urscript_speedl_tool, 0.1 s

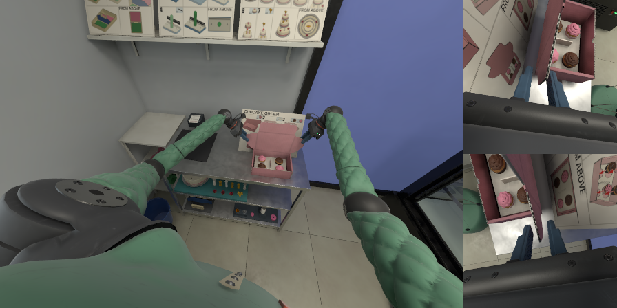R 435 638 726, -42 90 7, 16 -1 99, 24. L 102 670 782, 70 71 -12, -17 0 -99, 24. Base. Head 30 46. Camera 840, 0 72 69, 100 0 0

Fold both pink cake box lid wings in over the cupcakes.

speedl(in_tool([0.000, 0.000, 0.000, 0.00, 0.00, 0.00]), a=5) # right
rq_move(198) # right
speedl(in_tool([0.000, 0.000, 0.000, 0.00, 0.00, 0.00]), a=5) # left
rq_move(198) # left
set_base([0.000, 0.000, 0.00])
set_head([0.00, 0.00])
